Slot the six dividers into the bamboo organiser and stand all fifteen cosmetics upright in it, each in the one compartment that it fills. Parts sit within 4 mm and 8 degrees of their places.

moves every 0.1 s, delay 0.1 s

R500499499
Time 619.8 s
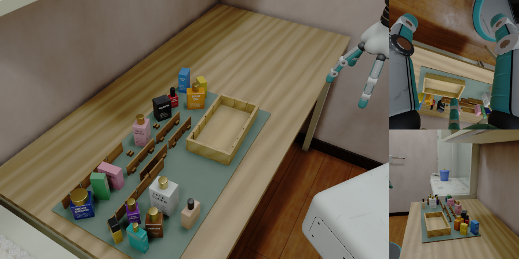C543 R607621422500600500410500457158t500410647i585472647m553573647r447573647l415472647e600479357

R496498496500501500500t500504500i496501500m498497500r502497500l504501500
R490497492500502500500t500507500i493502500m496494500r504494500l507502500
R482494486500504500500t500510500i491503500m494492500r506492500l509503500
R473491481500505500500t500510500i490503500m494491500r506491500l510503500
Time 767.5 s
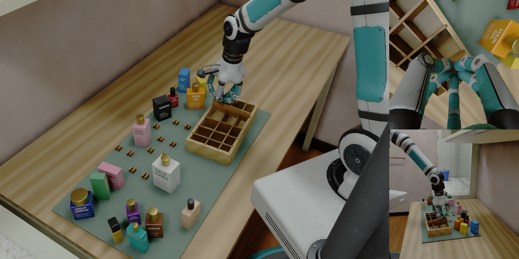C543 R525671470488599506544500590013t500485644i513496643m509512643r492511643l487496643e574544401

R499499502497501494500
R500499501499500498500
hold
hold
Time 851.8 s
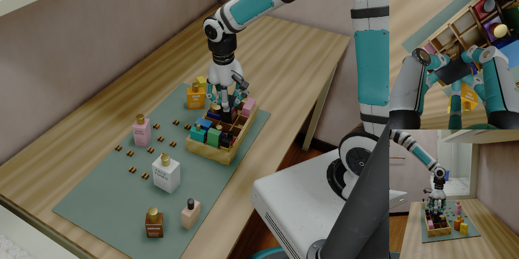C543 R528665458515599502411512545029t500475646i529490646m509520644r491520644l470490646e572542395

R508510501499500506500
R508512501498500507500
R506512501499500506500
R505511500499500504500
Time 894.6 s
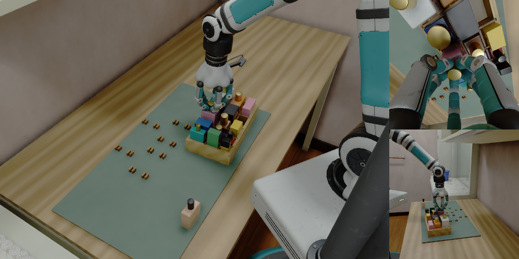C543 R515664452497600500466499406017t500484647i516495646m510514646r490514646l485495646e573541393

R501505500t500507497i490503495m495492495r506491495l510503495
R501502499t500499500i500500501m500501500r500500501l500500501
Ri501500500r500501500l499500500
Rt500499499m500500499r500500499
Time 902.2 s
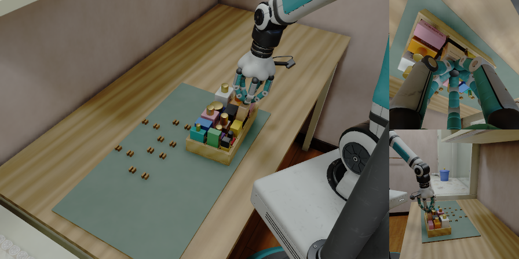C543 R541658455487599499431490428010t500487645i512496646m508511646r492511646l488496645e588537382

R501506499
R501504500
R504502501
R507502501
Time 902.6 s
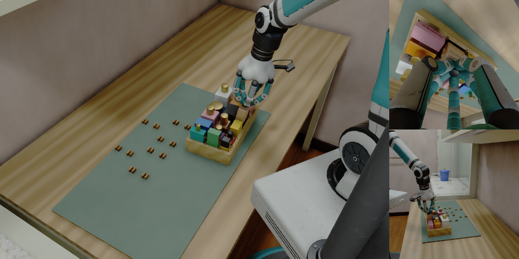C543 R542661455485599498431488429010t500487645i512496646m508511646r492511646l488496645e587537384

R505502501
R501504500500500499500
R496507499500500496500
R493511498501500493500t500522485i469510474r521473473l531510475
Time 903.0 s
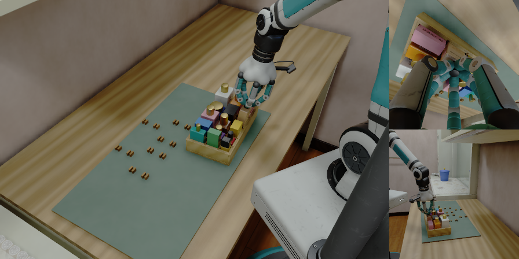C543 R543663455486599498431489429010t500487645i512496646m508511646r492511646l488496645e587537385

R492514499501500492500
R493514499501500493500
R497512499500500495500
R500509499500500497500t500517489i475508482m484477481r516479481l524508483
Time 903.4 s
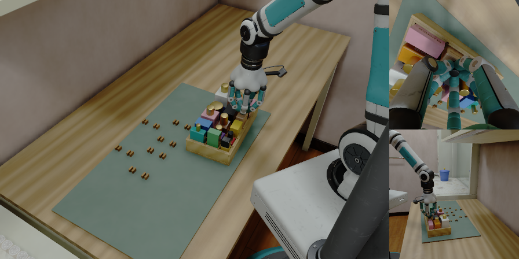C543 R539669455497600499430497429010t500487645i512496646m508511646r492511646l488496645e582539390

R501505499t500506497i491503495m494492495r506492495l509503495
R501502499t500499500i501500500m500501500r500500501l499500500
Rr500501500
R501500500t500500499m500500499r500500499
Rt500500499i500500499m500500499r500500499l500500499
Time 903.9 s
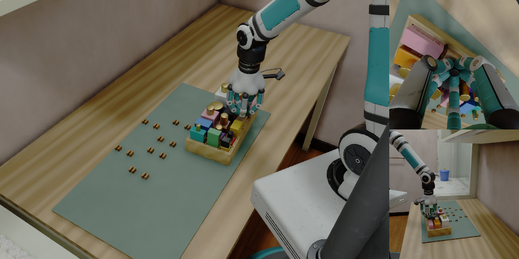C543 R539671455499600499430498429014t500485646i515495646m509513647r491512647l486495646e580540392

Rt500498499i501500499m501501499r499501499l499499499
R501498500
R501493500l499499500
R501485499t500498500i502499500m501501500r498502500l498500500
R503479497t500494501i506498501m504505501r496505501l494498501
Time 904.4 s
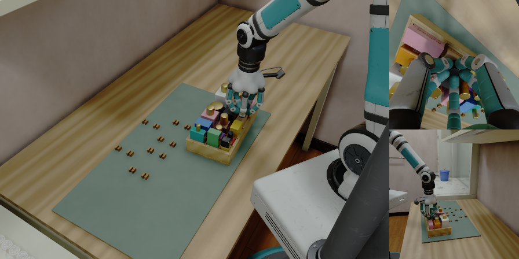C543 R539669455499600499430498429017t500483645i516495646m510514646r490513646l485495645e580539391

R505475494t500491501i509497501m506508501r494508501l490497501
R509469488t500488501i512496501m507510501r493510501l488496501
R512464482t500488500i512496500m508510500r493510500l487496500
R515460477t500488500i512496500m508510500r493510500l488496500
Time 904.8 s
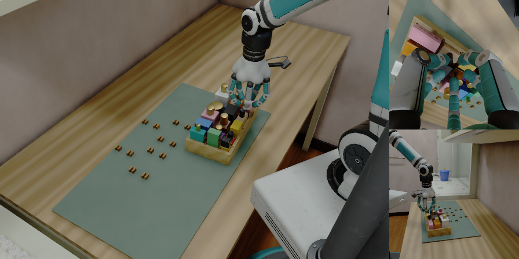C543 R541658451499600499430498429037t500473646i525492646m515522647r484521647l475492646e586537383

R517460475501500499500t500488500i512496500m508510500r493510500l488496500
R516466477t500488500i512496500m507510500r492511500l488496500
R514474480t500488500i512496500m507510500r492511500l488496500
R511485486t500488500i512496500m507510500r493510500l488496500
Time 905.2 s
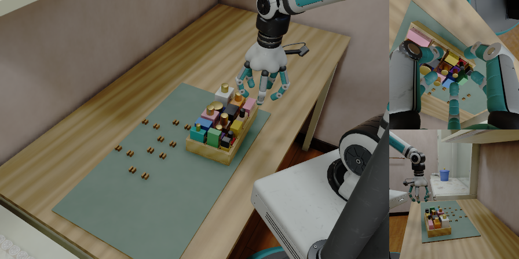C543 R548642441499600501430500429066t500458646i539487646m524533647r476533647l461487646e597536365

R507493491t500488500i512496500m507510500r493510500l488496500
R504498495t500489500i512496500m507510500r493510500l488496500
Rt500489500i512496500m507510500r493510500l488496500
R501500500t500489500i512496500m507510500r493510500l488496500
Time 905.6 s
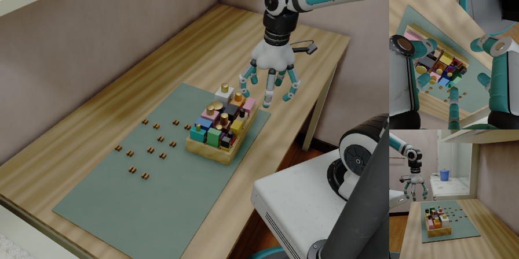C543 R550640438500600500430500429094t500444646i552483646m532544647r468544647l448483646e601537359

Rt500488500i512496500m507510500r493510500l489497500
Rt500488500i511496500m507510500r493510500l489497500
Rt500488500i511496500m507510500r493510500l489497500
Rt500488500i511497500m507510500r493510500l488496500
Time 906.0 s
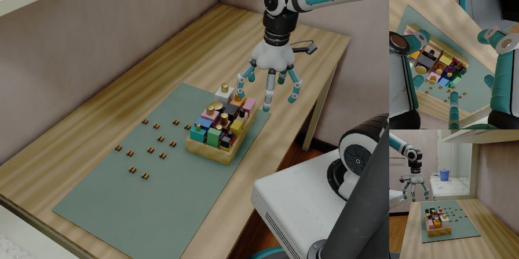C543 R550640438500600500430500429119t500431646i564479647m539554647r461555647l436479646e601537359

Rt500490501i512497500m507510500r493510500l488496500
Rt500490501i511497500m507510500r493509500l489496500
Rt500488500i511496500m507510500r493509500l489496500
Rt500492500
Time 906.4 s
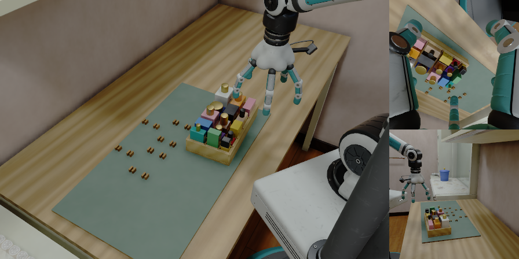C543 R550640438500600500430500429152t500416647i580474647m549568647r451568647l420474647e601537359

hold
hold
Rt500501500
hold
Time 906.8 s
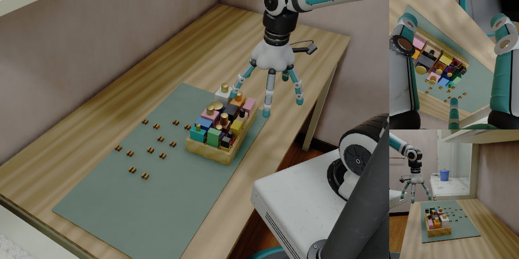C543 R550640438500600500430500429158t500409647i585472647m553573647r447573647l414472647e601537359

hold
hold
hold
hold
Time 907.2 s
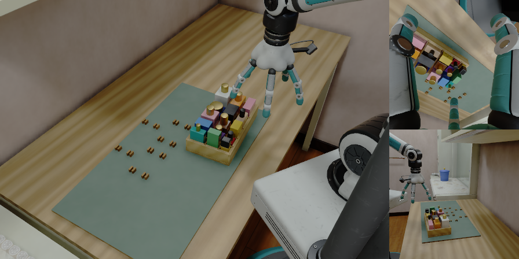C543 R550640438500600500430500429158t500410647i585472647m553573647r447573647l414472647e601537359

hold
hold
hold
hold
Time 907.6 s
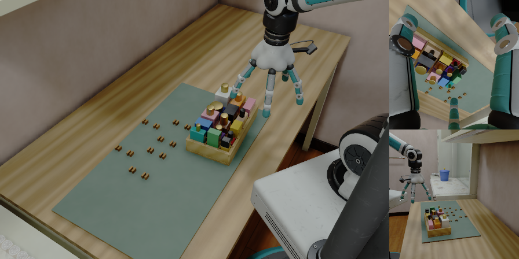C543 R550640438500600500430500429158t500410647i585472647m553573647r447573647l414472647e601537359

done
